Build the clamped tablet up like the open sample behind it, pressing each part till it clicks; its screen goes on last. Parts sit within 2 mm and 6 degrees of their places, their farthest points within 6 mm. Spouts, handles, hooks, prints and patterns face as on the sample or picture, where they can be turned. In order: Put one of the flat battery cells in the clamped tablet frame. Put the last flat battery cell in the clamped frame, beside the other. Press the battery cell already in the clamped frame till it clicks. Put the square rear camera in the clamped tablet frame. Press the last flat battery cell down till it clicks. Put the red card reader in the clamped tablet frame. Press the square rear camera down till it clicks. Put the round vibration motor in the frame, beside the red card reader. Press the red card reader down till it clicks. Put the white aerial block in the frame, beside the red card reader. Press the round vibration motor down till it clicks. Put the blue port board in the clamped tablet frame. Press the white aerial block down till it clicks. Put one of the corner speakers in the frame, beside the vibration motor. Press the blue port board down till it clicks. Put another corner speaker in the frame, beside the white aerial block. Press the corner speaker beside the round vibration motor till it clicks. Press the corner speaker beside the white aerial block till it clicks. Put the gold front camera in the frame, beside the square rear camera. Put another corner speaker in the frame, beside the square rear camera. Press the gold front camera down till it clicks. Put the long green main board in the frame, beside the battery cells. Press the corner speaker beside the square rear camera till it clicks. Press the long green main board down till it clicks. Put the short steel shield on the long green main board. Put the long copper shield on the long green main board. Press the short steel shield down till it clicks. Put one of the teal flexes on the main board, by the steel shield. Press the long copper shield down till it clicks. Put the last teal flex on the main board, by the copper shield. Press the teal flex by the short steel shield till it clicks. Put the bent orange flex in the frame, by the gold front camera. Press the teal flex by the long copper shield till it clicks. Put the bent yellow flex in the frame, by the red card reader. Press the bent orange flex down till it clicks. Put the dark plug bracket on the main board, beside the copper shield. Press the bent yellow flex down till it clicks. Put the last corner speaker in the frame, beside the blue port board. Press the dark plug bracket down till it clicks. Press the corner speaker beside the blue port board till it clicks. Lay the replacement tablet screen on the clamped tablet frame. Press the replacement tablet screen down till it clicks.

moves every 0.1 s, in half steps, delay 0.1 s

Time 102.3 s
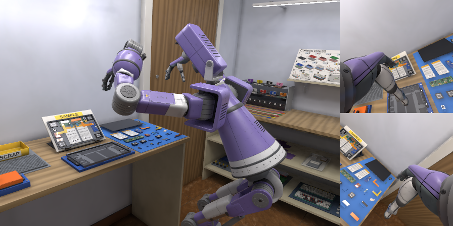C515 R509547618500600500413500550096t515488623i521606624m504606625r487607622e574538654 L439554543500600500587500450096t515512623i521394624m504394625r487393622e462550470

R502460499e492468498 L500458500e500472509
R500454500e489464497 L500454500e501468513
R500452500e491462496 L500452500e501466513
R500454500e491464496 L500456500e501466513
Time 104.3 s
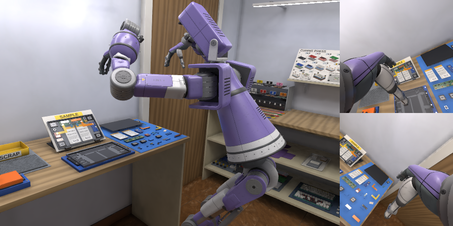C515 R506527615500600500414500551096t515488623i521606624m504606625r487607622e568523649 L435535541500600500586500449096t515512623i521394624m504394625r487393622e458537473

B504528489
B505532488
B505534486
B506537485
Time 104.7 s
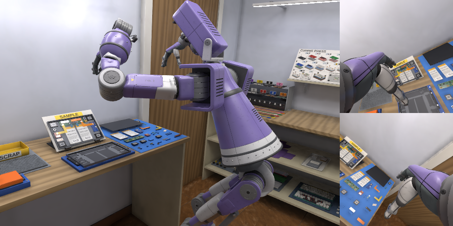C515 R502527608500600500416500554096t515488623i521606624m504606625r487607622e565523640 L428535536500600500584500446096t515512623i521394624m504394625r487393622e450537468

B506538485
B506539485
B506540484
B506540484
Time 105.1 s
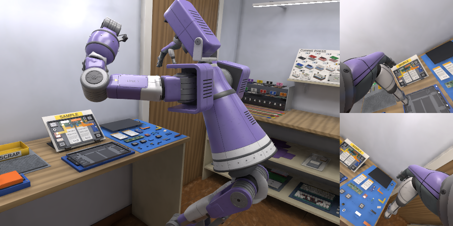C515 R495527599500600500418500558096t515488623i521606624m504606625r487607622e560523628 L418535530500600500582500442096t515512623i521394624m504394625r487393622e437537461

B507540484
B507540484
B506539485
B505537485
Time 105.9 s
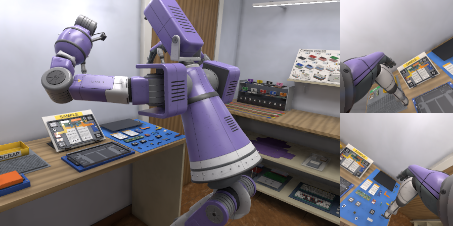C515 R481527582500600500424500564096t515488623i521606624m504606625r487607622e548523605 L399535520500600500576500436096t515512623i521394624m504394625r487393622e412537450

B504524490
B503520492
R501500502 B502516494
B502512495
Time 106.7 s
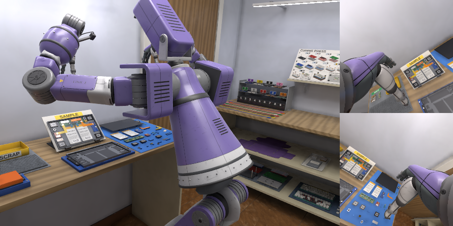C515 R475527575500600500426500567096t515488623i521606624m504606625r487607622e542523596 L391535516500600500574500433096t515512623i521394624m504394625r487393622e400537445

hold
hold
hold
hold
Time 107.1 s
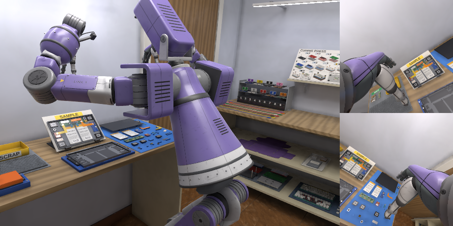C515 R475527575500600500426500567096t515488623i521606624m504606625r487607622e542523596 L391535516500600500574500433096t515512623i521394624m504394625r487393622e400537445

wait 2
R496504496497500500500
R491512490489498499500
R485522481480496499500e501508501
R479532471472494498500e499512501
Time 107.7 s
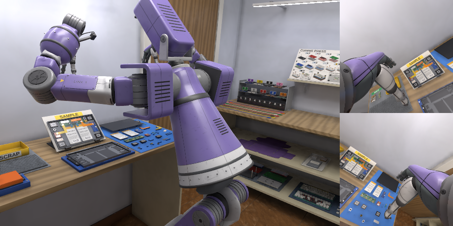C515 R475528575500600498426501567096t515488623i521606624m504606625r487607622e542524596 L391535516500600500574500433096t515512623i521394624m504394625r487393622e400537445

R475538460463496498500e497516503
R472544447455496498500e494520503
R470546436445498496500e494522503
R470542428435502494500e494526503
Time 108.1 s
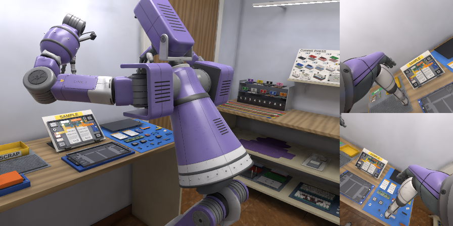C515 R470534567502597476424517562096t515488623i521606624m504606625r487607622e541527596 L391535516500600500574500433096t515512623i521394624m504394625r487393622e400537445

R469536420421508490500e494534503
R468530416412514485500e497538503
R465518419405520481500e496540501
R457504425395528473500e499544501
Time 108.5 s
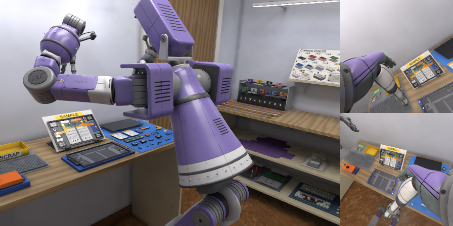C515 R463542548506569428429554545096t515488623i521606624m504606625r487607622e540533597 L391535516500600500574500433096t515512623i521394624m504394625r487393622e400537445

R448490442389538466500e496548498
R435484467383546457500e500552497
R422488497378554445500e504552496
R406506533373562434500e509552495
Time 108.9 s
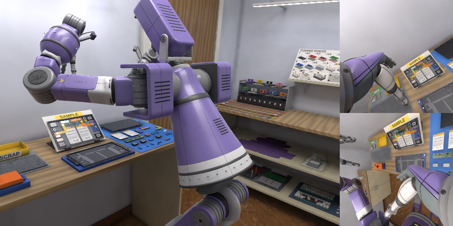C515 R452538534491498400453588503096t515488623i521606624m504606625r487607622e539542597 L391535516500600500574500433096t515512623i521394624m504394625r487393622e400537445

R394534571370568423500e509558492
R397562598373568418500e509558489
R413570607373564418500e515550489
R439552603377556425500e519536491
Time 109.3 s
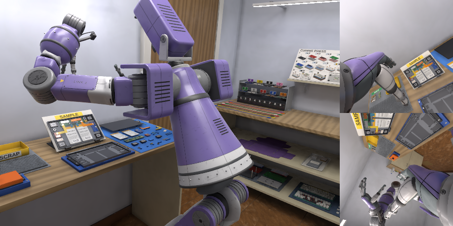C515 R430542547435444449484576437096t515488623i521606624m504606625r487607622e540554595 L391535516500600500574500433096t515512623i521394624m504394625r487393622e400537445

R461540594378548432500e520526493
R479542581382540437500
R489562569378536435500
R501582552380532435500
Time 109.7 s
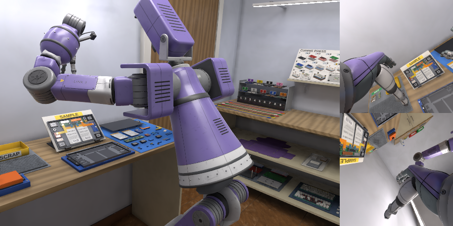C515 R419553569406473518478510403096t515488623i521606624m504606625r487607622e544560593 L391535516500600500574500433096t515512623i521394624m504394625r487393622e400537445

R515596532385528434500
R528604510388526431500e520516493
R540608485389522430500
R552606462392518430500e519520491
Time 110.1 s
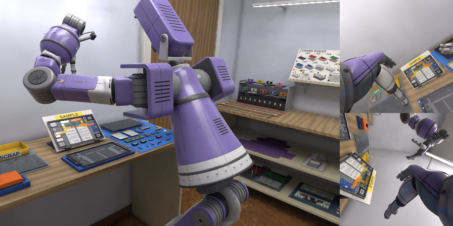C515 R421571578412534534453457423096t515488623i521606624m504606625r487607622e548563592 L391535516500600500574500433096t515512623i521394624m504394625r487393622e400537445

R559592452402518432500e517516492
R562572461424514434500e512510495
R551540492462506443500e501498501
R543518521493498453500e494490505
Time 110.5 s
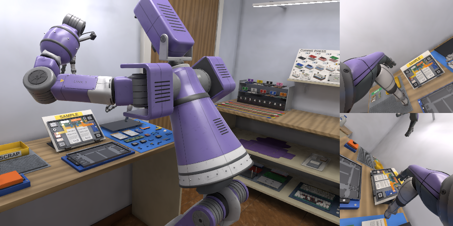C515 R435595568451587495417451473096t515488623i521606624m504606625r487607622e551567590 L391535516500600500574500433096t515512623i521394624m504394625r487393622e400537445

R535500536510492464500e490486507
R535492539516488470500e490486507
R536488532513486472500e490486507
R537486526510484475500e491486505
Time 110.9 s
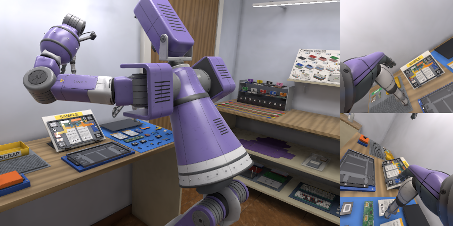C515 R444597574477597495408477470096t515488623i521606624m504606625r487607622e550564592 L391535517500600500574500433096t515512623i521394624m504394625r487393622e400537445

R534484520507484478500e491488505
R530484516505486482500e493490504
R526486511504488486500e494494503
R522486510503490489500e494494503
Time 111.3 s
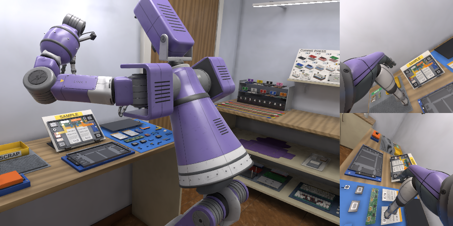C515 R452594578493600499409493459096t515488623i521606624m504606625r487607622e548562593 L391535516500600500574500433096t515512623i521394624m504394625r487393622e400537445

R517490507502492490500
R511494503
R505496503500498497500
hold
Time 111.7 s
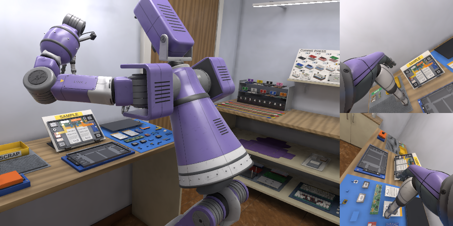C515 R456592580499600500411499454096t515488623i521606624m504606625r487607622e548561593 L391535516500600500574500433096t515512623i521394624m504394625r487393622e400537445

R500500500
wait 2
Lt502499500i500499499
Lt527482502i501494497m500494499r500498500
Lt554452492i503477488m500480496r499489496
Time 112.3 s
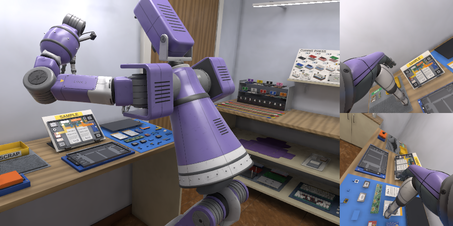C515 R456592580500600500411500453096t515488623i521606624m504606625r487607622e548561593 L391535516500600500574500433096t516512623i521394624m504394625r487393622e400537445

Lt556424473i504470481m500466488r497476488
Lt525412455i504474480m500467484r496472483
Lt488428459m500479486
Lm500490491r498488490
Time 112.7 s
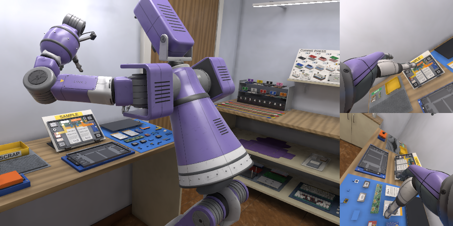C515 R456592580500600500411500454096t515488623i521606624m504606625r487607622e548561593 L391535516500600500574500433060t580438599i525365606m504361615r485370611e400537445

Lt488487492i500499500m500494495r499493494
Lt495503504i495517515m500512509r499501501
Lt495518511i491548527m500559520r501538519
Lt485531513i491577523m501597494r505585507
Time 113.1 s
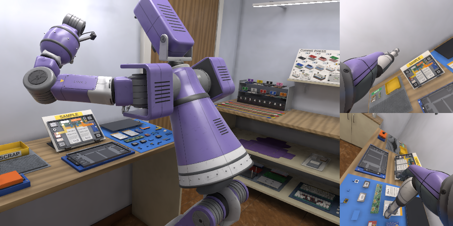C515 R456592580500600500411500454096t515488623i521606624m504606625r487607622e548561593 L391535516500600500574500433029t560399576i526360601m504349605r483358601e400537445

Lt474541504i496572508m502585459r507590470
Lt469539494m502545454r506558446
Lt480526493i502519496
Lt488514495i501505499
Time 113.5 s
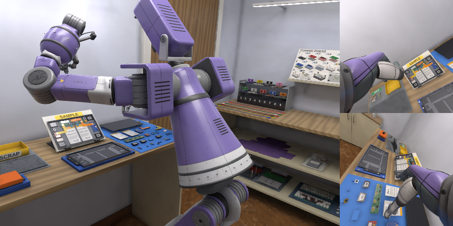C515 R456592580500600500411500454096t515488623i521606624m504606625r487607622e548561593 L391535516500600500574500433000t534441586i516446626m506455585r489457583e400537445

Lt495505499m500501498r500501496
Lt498502499i500502500m501500495
Ri501500500r500495501 Lt499502499
Rm501500500r500472499 Lt499501499
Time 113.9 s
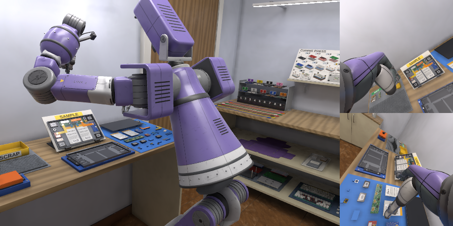C515 R456592580500600500411500454096t515488623i521606624m504606625r487607622e548561593 L391535516500600500574500433000t522455581i517451625m506457577r490460566e400537445

Ri502500500m502500500r501440477
Rr502442452
Rr505467448
hold
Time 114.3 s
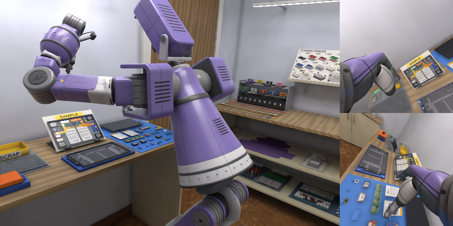C515 R456592580500600500411500454096t515488623i523605624m506606625r488548599e548561593 L391535516500600500574500433000t521456580i517454624m507457574r490460566e400537445

Rr500499491
Rr500500497
R497502500t500504501i501493501m500496500 L500506497500502500500
R494508500t500510501i501487501m500490500 L499522490500506500500e502506472
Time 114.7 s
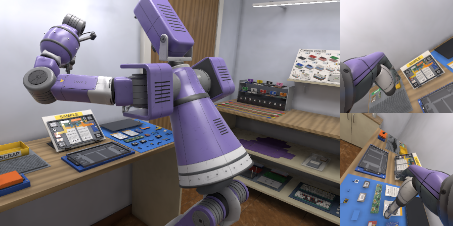C515 R456592580500600500411500454096t515488623i523606624m506606625r490540568e548561593 L391535516500600500574500433000t521456580i517454624m507457574r490460566e400537445

R487514501500498500500t500511501i500486501m500488500 L497542479500512500500e504520448
R482522500500496500500t500513500i500488500m500488500 L495566464500520500500e510536424
R474528501500492500500t500511500i500496500m500489500 L494586457500526500500
R470536500500488500500t500506500i500496500m500495500 L493594453500526500500
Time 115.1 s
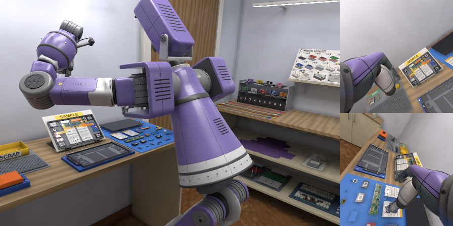C515 R454594580500600500412500453080t515498624i524591626m506596625r490540566e545562593 L391541514500600500570500429000t521456580i517454624m507457574r490460566e401541436

R466540501500484500500i500501500m501500500 L493596450500528500500
R463544501500482500500t500509500i500495500m500497500r500500499 L493596450500528500500
R460544503500480500500t500501500i500499500m500499500 L494596452500530500500
R460546503500480500500t500508500i500496500m500495500 L494598452500530500500
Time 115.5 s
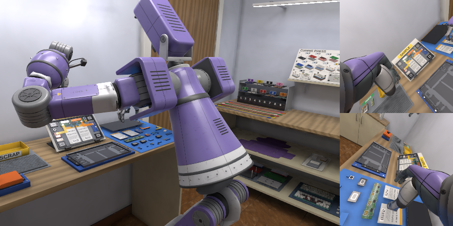C515 R447603580500600499418500443065t515508624i524587626m506589625r490540566e537566591 L389563503500600500553500415000t521456580i517454624m507457574r490460566e408548415

R462544502500480500500t500497500i500501500m500499500 L494598452500528500500
R463542501503482500500r500500501 L494598452501528499500
R467538502503484500500 L494596452501528499500
R472532501501486501500 L493598450500528500500
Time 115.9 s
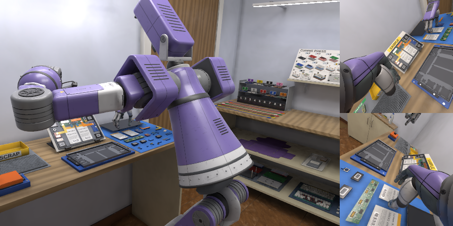C515 R439612581500600499426500432061t515510624i524585626m506586625r490540566e526569588 L388583493500600500534500406000t521456580i517454624m507457574r490460566e417543399

R477526502500490500500 L493596453500528500500
R483518502500492500500 L494592454500528500500
R489512502 L494580460500524500500
L495562467500518500500
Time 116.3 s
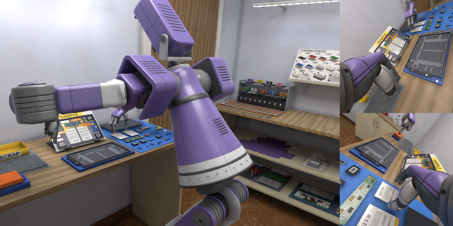C515 R434617581500600500432500426062t515508624i524586626m506586625r490540566e519570585 L387602483500600500515500401000t521456580i517454624m507457574r490460566e421539394

L497540481500512500500
L500518492
R500500500500498500500
hold
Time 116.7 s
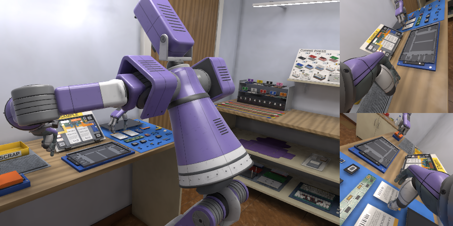C515 R433618581500600500433500426063t515508624i524586626m506586625r490540566e518571585 L386612478501600500506500400000t521456580i517454624m507457574r490460566e421540394

hold
R500510500
R500520500
R500530500
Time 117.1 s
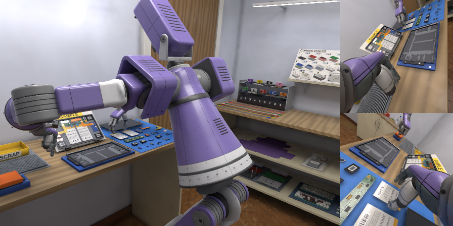C515 R433618581500600500433500425063t515508624i524586626m506586625r490540566e518571585 L386612478500600500506500400000t521456580i517454624m507457574r490460566e421540394

R500532500501502501500
R500528500
R501522501
hold
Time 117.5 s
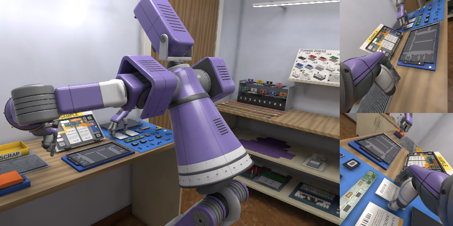C515 R433625581500600500433500426063t515508624i524586626m506586625r490540566e518573583 L386612478500600500506500400000t521456580i517454624m507457574r490460566e421540394

R500504500
hold
Rt500505500i500496500m500495500
hold
Rt500505500i500496500m500495500
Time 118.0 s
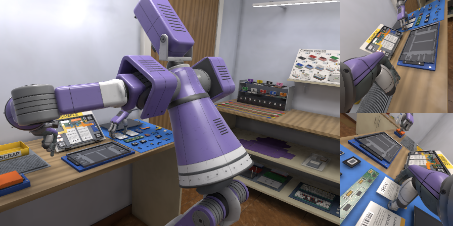C515 R433626581500600500433500426061t515509624i524585626m506585625r490540566e518574583 L386612478500600500506500400000t521456580i517454624m507457574r490460566e421540394

Rt500499500i500495500m500499500
hold
Rt500503500i500500499m500498500r500500499
Rt500510499i500499499m500496499r500500498
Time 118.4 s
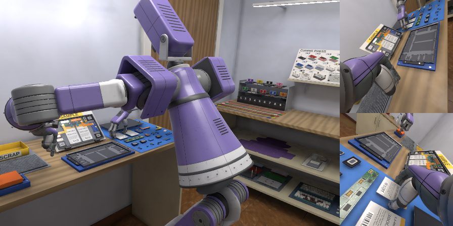C515 R433626581500600500433500426056t515510624i524580626m506582625r490540566e518574583 L386612478500600500506500400000t521456580i517454624m507457574r490460566e421540394

Rt501514499i499497500m500495499r500500497
R500496500m500495499r500500497
R500490500t501512499i499493500m500493499r500500497
R500484500m500492499r500500497
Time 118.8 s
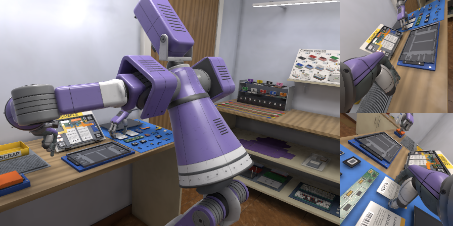C515 R433626581500600500433500426054t515513624i523582625m506581625r490540563e518574583 L386612478500600500506500400000t521456580i517454624m507457574r490460566e421540394

R500478500t500512499r500500497
R500476500m500493499r500500497
R500478500
R500484500r500501497
